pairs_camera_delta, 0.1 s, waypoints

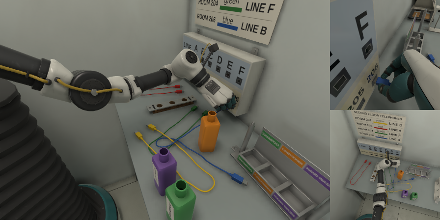R 232 -19 597, 53 47 70, 48 51 -71, 2, tips 13 35 123, 16 59 125, 7 45 63, -10 43 56, -22 42 51. Base. Camera 442, -2 -80 -60

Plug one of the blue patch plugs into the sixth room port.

position x=+7 y=-4 z=+4 rotation rx=+0.2 ry=+0.5 rz=+0.3 grip=-2 thumb thumb_x=+6 thumb_y=+28 thumb_z=-12 index index_x=+6 index_y=-30 index_z=-15 middle middle_x=+0 middle_y=+0 middle_z=+0 ring ring_x=+0 ring_y=+0 ring_z=+0 little little_x=+1 little_y=-1 little_z=+1 | base forward=+0 left=+0 turn_left=+0.0
